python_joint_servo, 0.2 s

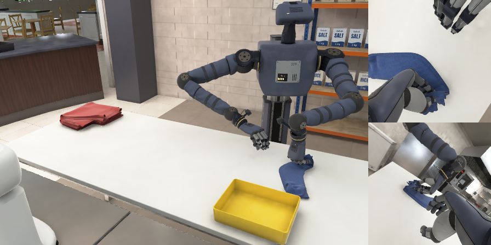R joints 41 73 -83 128 -18 -13 76, 410 -146 57, 31 35 -88, 59 65 47, 38, tips 15 20 124, 21 73 126, 4 73 125, -13 74 122, -28 76 109. L joints 68 6 -83 69 70 -99 11, 474 28 38, -47 60 -64, -40 51 77, 0, tips 15 -37 124, 22 -52 126, 4 -51 126, -13 -47 122, -27 -49 109. Torso joints 692. Base. Camera 1762 -345 783, -91 -12 -41, -11 99 -4
right.servo_j([0.707, 1.268, -1.440, 2.227, -0.311, -0.223, 1.323])
right.gripper.move(0.038)
right.move_thumb(0.015, 0.020, 0.124)
right.move_index(0.021, 0.073, 0.126)
right.move_middle(0.004, 0.073, 0.125)
right.move_ring(-0.013, 0.074, 0.122)
right.move_little(-0.028, 0.076, 0.109)
left.servo_j([1.186, 0.100, -1.447, 1.204, 1.225, -1.731, 0.185])
left.gripper.move(0.000)
left.move_thumb(0.015, -0.037, 0.124)
left.move_index(0.022, -0.052, 0.126)
left.move_middle(0.004, -0.051, 0.126)
left.move_ring(-0.013, -0.047, 0.122)
left.move_little(-0.027, -0.049, 0.109)
torso.move(0.692)
base.move(0.000, 0.000, 0.000)

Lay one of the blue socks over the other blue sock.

right.servo_j([0.709, 1.267, -1.442, 2.228, -0.310, -0.225, 1.322])
right.move_thumb(0.015, 0.021, 0.125)
right.move_middle(0.004, 0.074, 0.125)
left.servo_j([1.186, 0.067, -1.458, 1.143, 1.229, -1.745, 0.164])
left.move_thumb(0.021, -0.080, 0.099)
left.move_index(0.018, -0.025, 0.112)
left.move_middle(0.005, -0.037, 0.118)
left.move_ring(-0.013, -0.048, 0.122)
left.move_little(-0.028, -0.049, 0.109)
